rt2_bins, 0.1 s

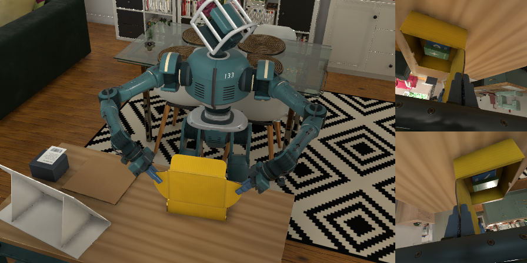R 585 -141 164, 12 69 -71, -99 16 -1, 2. L 594 161 166, 9 -71 -70, 99 10 3, 2. Base. Camera 1765 191 1252, -81 -13 -58, -17 99 1

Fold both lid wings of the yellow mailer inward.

0 125 130 128 129 128 102 255 124 127 128 128 129 155 255 128 128 128
